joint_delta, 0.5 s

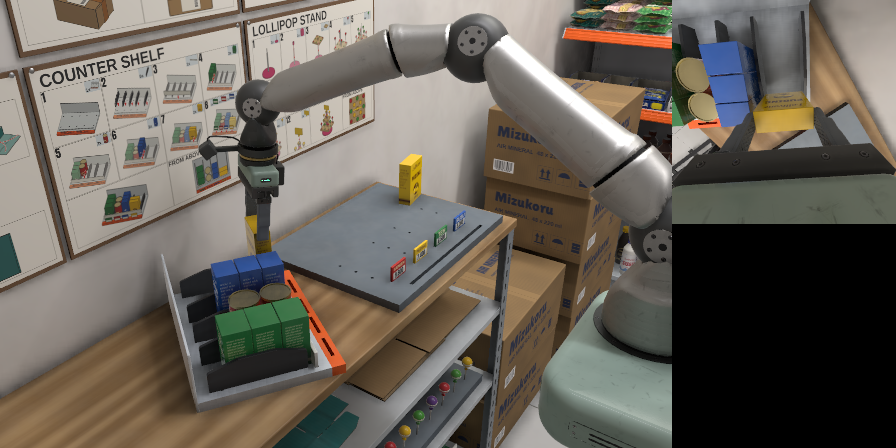R joints 4 51 33 67 -24 64 -31, 684 167 167, 6 8 -99, 85 -52 1, 74. Torso joints 579. Base. Camera -77 885 688, 56 -69 -45, -79 -61 -3

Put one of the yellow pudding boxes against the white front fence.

R500523488524492454504494
